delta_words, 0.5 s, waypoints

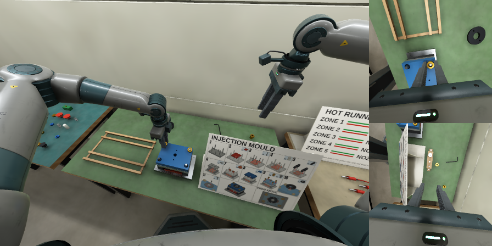R 317 338 372, -1 100 0, 27 0 96, 41. L -105 556 357, 0 100 0, 24 0 97, 24. Base. Camera 1542, 0 74 67, 100 0 0

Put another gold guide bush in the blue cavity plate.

R left 24 down 103 away 24 cw 30 L right 1 down 6 away 1 tipaway 0 open 15 B500500500
